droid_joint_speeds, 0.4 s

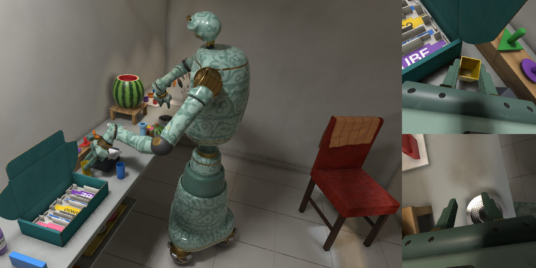R joints 45 60 -75 119 96 -135 35, 305 -375 104, -12 -50 -86, -97 25 -1, 48. L joints 38 34 -52 85 27 -83 -79, 580 318 84, 60 35 -72, 50 -87 -1, 34. Torso joints 381. Base. Camera 97 1326 888, -3 -87 -50, -100 -2 10

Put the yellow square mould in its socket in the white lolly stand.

[0.00, 0.00, 0.00, 0.00, 0.00, 0.00, 0.00, 0.56, -0.14, 0.28, 0.17, 0.92, 0.40, -0.61, 0.05, 1.00, 0.000, 0.000, 0.000, 0.000]
